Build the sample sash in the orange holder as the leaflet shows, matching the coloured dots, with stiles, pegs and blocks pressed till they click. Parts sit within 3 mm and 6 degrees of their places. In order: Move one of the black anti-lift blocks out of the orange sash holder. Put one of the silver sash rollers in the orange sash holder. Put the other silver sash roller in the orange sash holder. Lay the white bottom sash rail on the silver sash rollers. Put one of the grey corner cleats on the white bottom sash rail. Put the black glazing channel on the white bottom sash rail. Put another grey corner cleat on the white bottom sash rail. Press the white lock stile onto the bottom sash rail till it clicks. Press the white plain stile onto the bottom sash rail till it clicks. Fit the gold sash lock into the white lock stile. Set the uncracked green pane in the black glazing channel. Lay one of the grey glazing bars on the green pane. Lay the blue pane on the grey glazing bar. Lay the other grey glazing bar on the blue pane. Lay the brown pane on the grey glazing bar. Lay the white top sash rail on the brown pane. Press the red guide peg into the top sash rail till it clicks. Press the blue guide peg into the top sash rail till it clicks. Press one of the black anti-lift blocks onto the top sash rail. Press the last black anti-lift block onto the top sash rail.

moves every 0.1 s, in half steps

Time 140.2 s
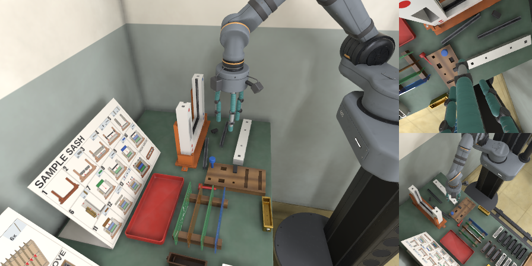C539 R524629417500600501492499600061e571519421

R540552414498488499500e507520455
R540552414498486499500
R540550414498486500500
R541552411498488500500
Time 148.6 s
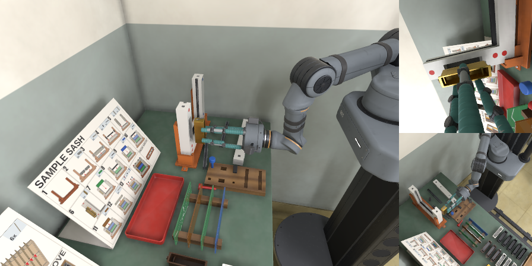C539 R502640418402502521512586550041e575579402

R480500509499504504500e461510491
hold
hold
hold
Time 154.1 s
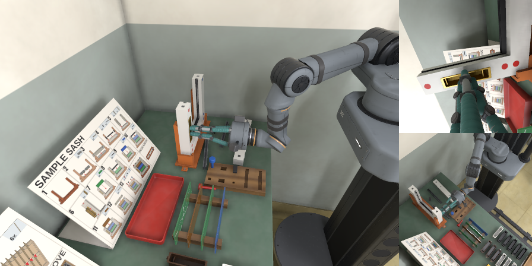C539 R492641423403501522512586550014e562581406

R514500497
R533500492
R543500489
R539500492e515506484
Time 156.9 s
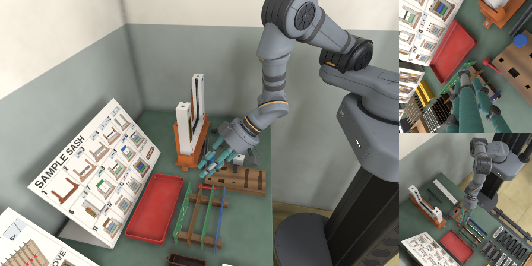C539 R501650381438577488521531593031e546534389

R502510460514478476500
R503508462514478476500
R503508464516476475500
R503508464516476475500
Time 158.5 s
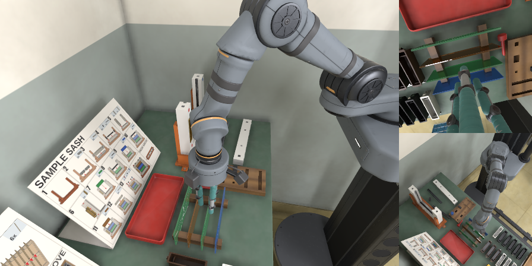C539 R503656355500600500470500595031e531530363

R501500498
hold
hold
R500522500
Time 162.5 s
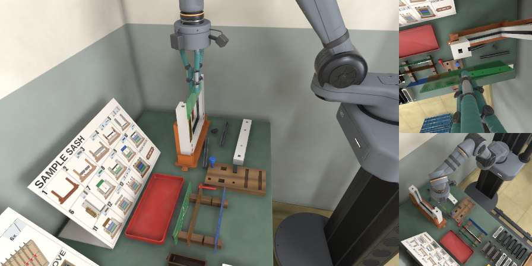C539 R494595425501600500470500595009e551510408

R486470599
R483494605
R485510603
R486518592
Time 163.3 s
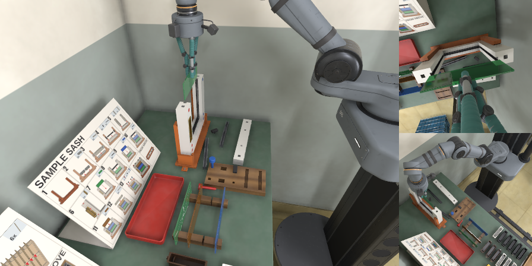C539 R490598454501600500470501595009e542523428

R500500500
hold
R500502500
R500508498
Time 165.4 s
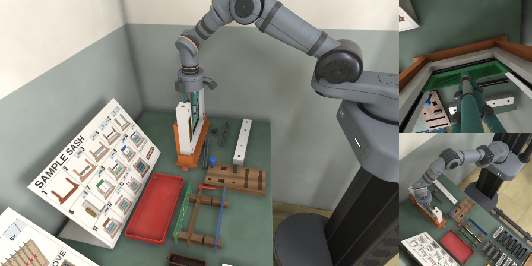C539 R491646454501600500469501595009e533538432

R498504499
R500510498
R500514498
R500512500
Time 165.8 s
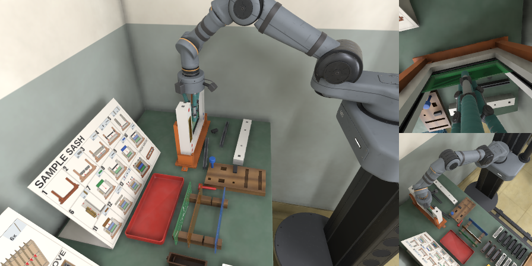C539 R491648453501600500469501595009e532539432

R500510500
R500510500
hold
hold
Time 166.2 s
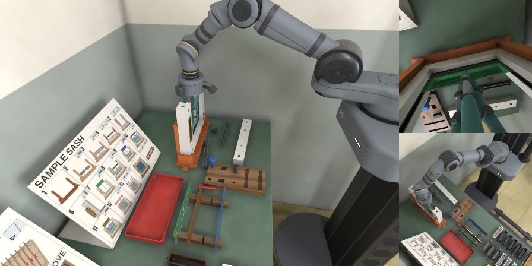C539 R491650453501600500469501595009e532540432

hold
R500500500500502500513
hold
hold
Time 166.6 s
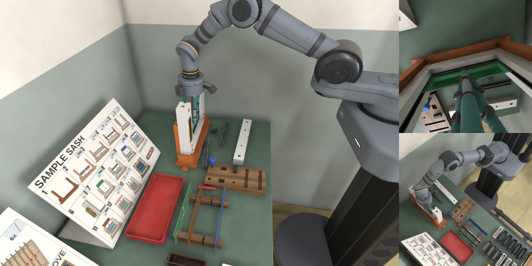C539 R491650453501600500470501595016e532540432

hold
hold
hold
hold
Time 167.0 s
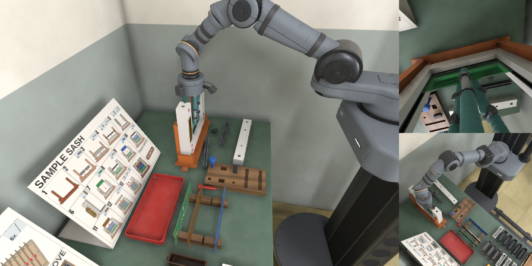C539 R491650453501600500470501595022e532540432

R500474500
R502450501
R511440501
R526450504
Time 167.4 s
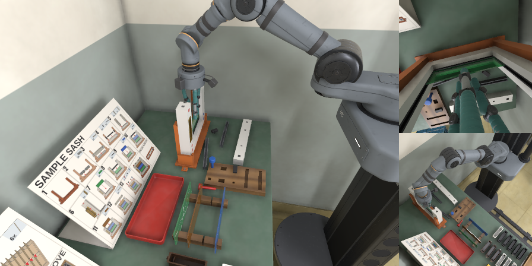C539 R491642454501600500470500596022e535535431

R550482512
R571518519498502500513
R576548522
R569564522500502498500
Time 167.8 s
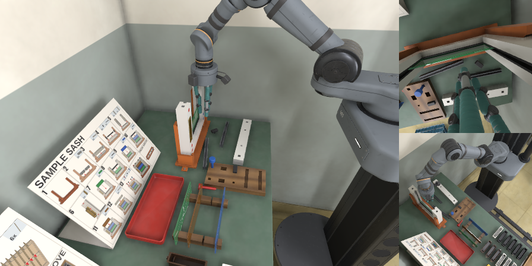C539 R505644457500600499471501596028e541529435

R565572519
R563572519500502500500
R563570519
R561566520502502500500
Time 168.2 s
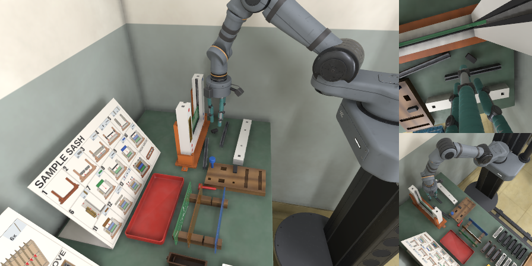C539 R518659461500600499472501596035e542534443

R549552514
R533538510
R518520506
hold
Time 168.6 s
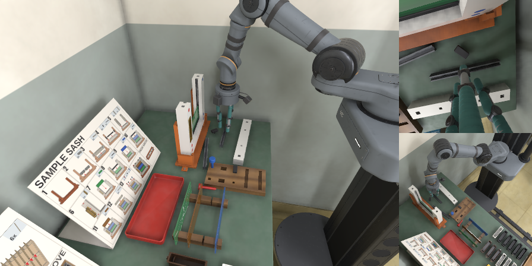C539 R526668463501600499473501596035e543539448

hold
hold
R500522500500502500500
R500542500
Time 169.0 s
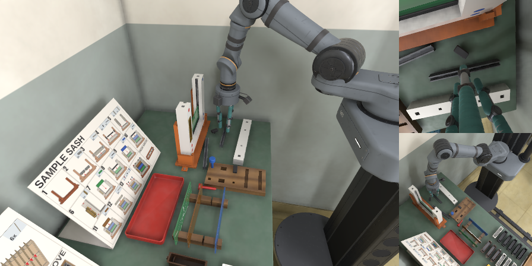C539 R526670463501600500473500596035e542540449

R500546500
R498534500500500500500
R500522500
R502510500500500500500
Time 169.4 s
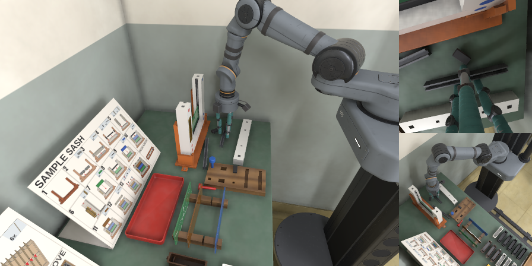C539 R526677463501600499473501596035e540547451

R500504500
hold
R500500500500500500465
hold
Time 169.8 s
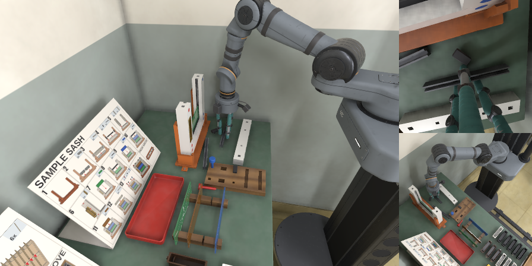C539 R526678463501600499474501596035e540548451

hold
hold
hold
hold
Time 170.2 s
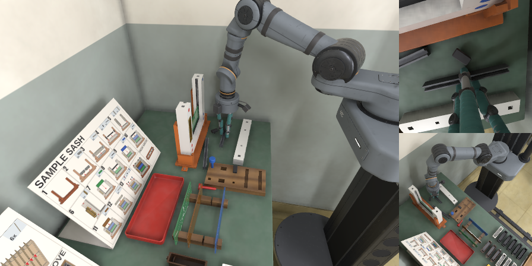C539 R526678463501600499474501596023e540548451

hold
hold
hold
hold
R500470500
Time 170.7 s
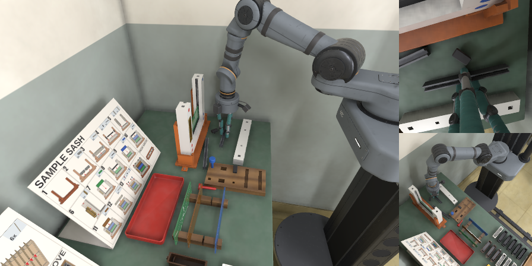C539 R526678463501600499473501596022e540548451

R500440498
R497422497
R490418494
R480408493
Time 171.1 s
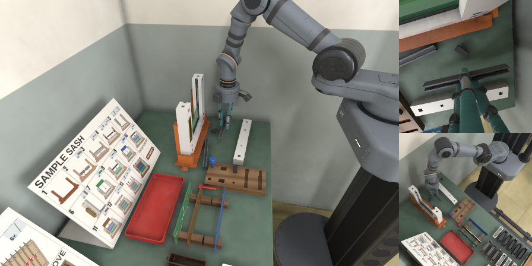C539 R525663463500600500474500596022e544535447

R471398493500498498500
R469392491
R468392489500498500500
R467392490
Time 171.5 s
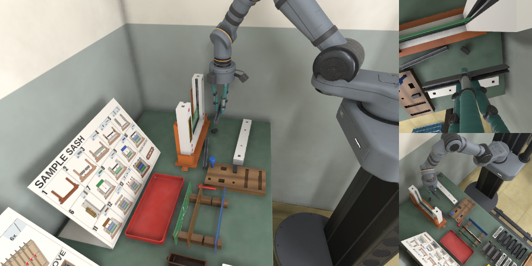C539 R519640461500600500473500596022e550521438

R467392492498498499500
R469392491498498499500
R467394490500498500500
R455404487500498500500
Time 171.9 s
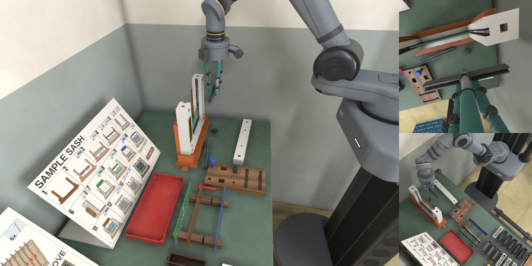C539 R512617460501600500471500596022e555514431

R437418481
R420452477500498498500
R411486473
R431512478
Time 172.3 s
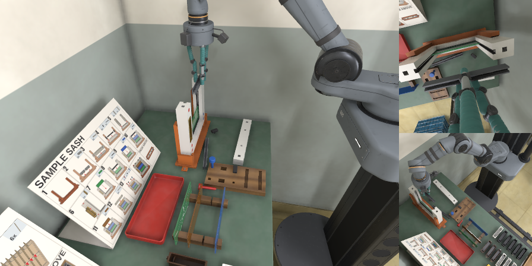C539 R497606455502600500470501595022e546519428

R457522486
R483516496
hold
hold
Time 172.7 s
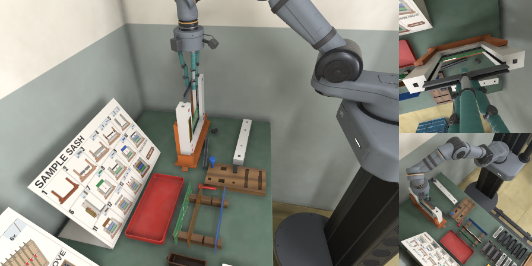C539 R491609454501600500470500595022e542523428

hold
R500510500
R498518500499498502500
R498522500
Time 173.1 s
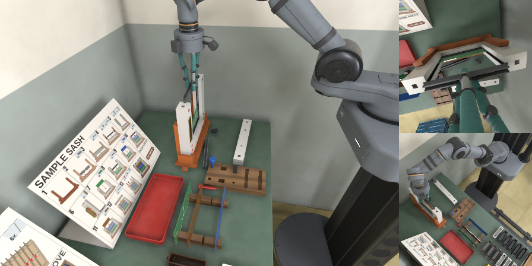C539 R491611454501600500469500595022e542523428

R500524500
R500534500
R500544500
R500560500
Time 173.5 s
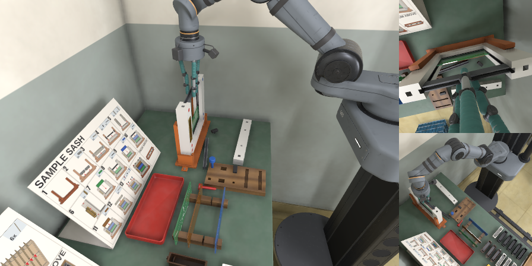C539 R491618454500600499469501595022e541525429

R500574500
R498580500
R498578500
R498568500
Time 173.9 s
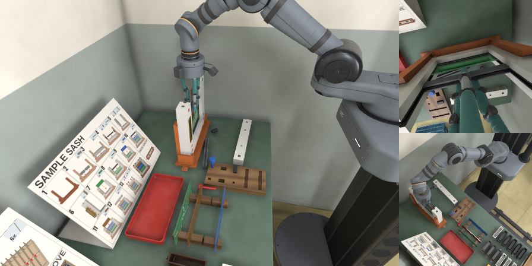C539 R491635454501600499469501595022e536532431

R500552500
R500526500
R500508500
hold
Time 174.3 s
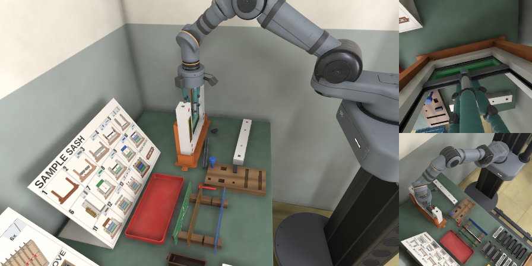C539 R491642453500600499469501595022e535535432

hold
R500506500502502500500
R502512500
R502516500
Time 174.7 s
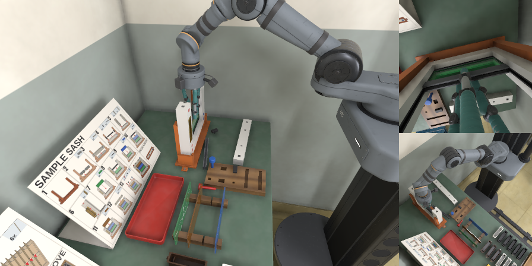C539 R491644453500600500470500595022e534536431

R500514500
R500512500
R502510500
hold
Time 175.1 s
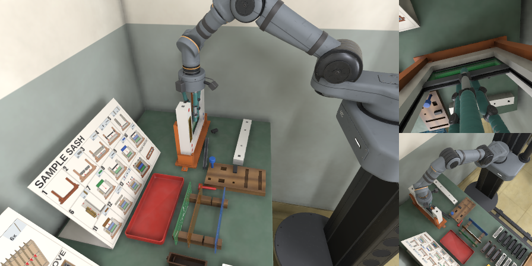C539 R491646453500600500470500595022e534537432

R500502500
hold
hold
R500500502500500500513
hold
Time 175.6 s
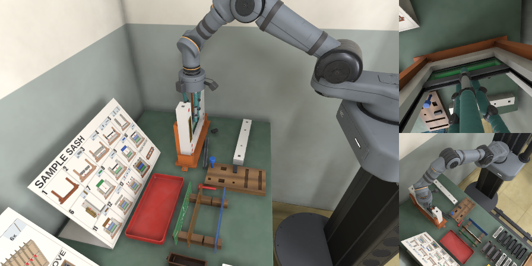C539 R491647453500600500470500595025e533537432

R500500500
hold
hold
hold
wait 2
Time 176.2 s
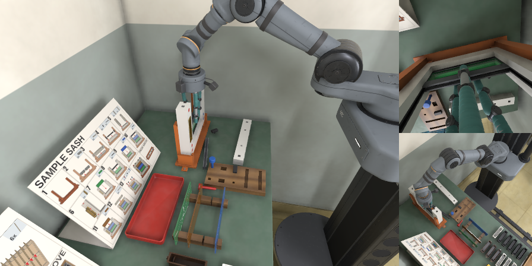C539 R491647453500600500470500595035e533537432

R500474500
R501448498
R512442489
R522454474
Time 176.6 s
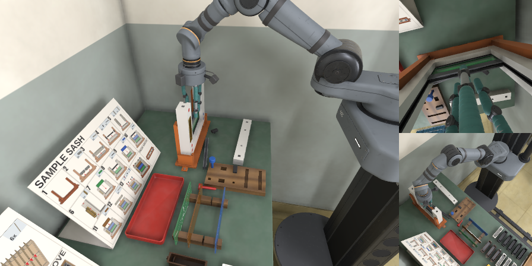C539 R492638453500600500470500595035e536531430

R539478449
R554502429500500498496
R562512418
R564512418
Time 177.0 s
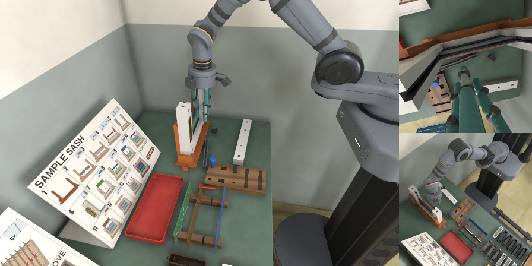C539 R502636439500600500470499595031e542521422

R559514415
R550516411500500498500
R532520405
R516522401
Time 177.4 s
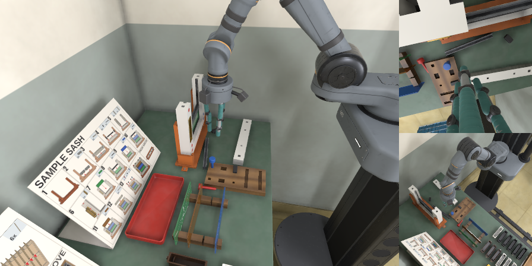C539 R513640420499600501470499595031e544516410

R505524398
R501526397
R501524397
R501524399
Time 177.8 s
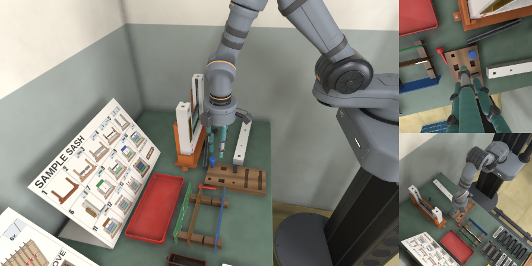C539 R513645398500600501470499595031e539517395

R499524399
R499524397
R499524397
R499524397
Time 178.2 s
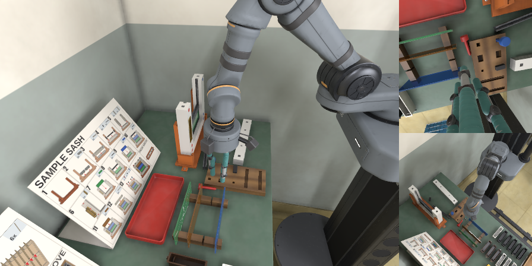C539 R513650376500600501470499595031e535521377

R500524401
R499522405
R501518423
R500512444
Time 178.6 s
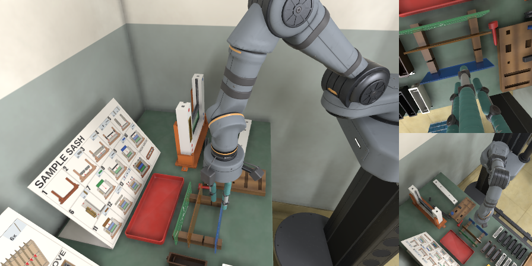C539 R513655356501600501470499595031e534526362

R499506471
hold
hold
hold
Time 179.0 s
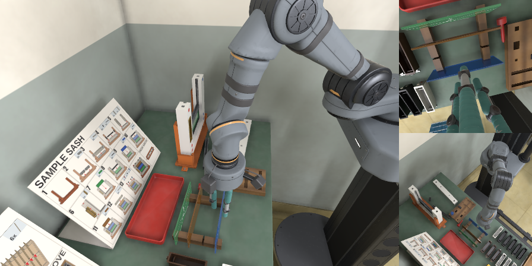C539 R513656353500600501470499595031e534527359

R500522500
R500542500
R500548500
R500540500
